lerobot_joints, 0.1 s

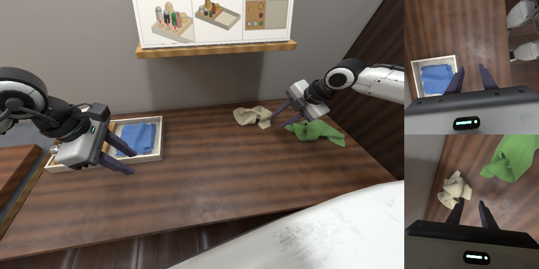R joints 112 89 -118 107 82 -62 100, 463 -471 888, 38 2 -92, -91 -18 -38, 44. L joints 74 42 -66 114 -93 91 -31, 419 102 932, 4 -27 -96, -98 17 -8, 45. Torso joints 336. Base. Head -19 49. Camera 144 -25 1302, 62 -21 -75, -32 -95 0
{"right_j1.pos": 111.6, "right_j2.pos": 88.9, "right_j3.pos": -118.0, "right_j4.pos": 107.4, "right_j5.pos": 81.6, "right_j6.pos": -62.3, "right_j7.pos": 100.1, "right_grip.pos": 35, "left_j1.pos": 73.7, "left_j2.pos": 41.7, "left_j3.pos": -66.4, "left_j4.pos": 113.8, "left_j5.pos": -92.5, "left_j6.pos": 90.7, "left_j7.pos": -31.3, "left_grip.pos": 35, "t1.pos": 335.8, "forward.pos": 0.0, "left.pos": 0.0, "turn_left.pos": 0.0, "pan.pos": -18.8, "tilt.pos": 48.7}

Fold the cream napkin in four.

{"right_j1.pos": 110.7, "right_j2.pos": 86.4, "right_j3.pos": -117.9, "right_j4.pos": 106.5, "right_j5.pos": 80.3, "right_j6.pos": -63.0, "right_j7.pos": 94.8, "right_grip.pos": 35, "left_j1.pos": 73.6, "left_j2.pos": 41.7, "left_j3.pos": -66.4, "left_j4.pos": 113.8, "left_j5.pos": -92.5, "left_j6.pos": 90.6, "left_j7.pos": -31.3, "left_grip.pos": 35, "t1.pos": 335.8, "forward.pos": 0.1, "left.pos": 0.1, "turn_left.pos": 0.0, "pan.pos": -18.7, "tilt.pos": 48.7}
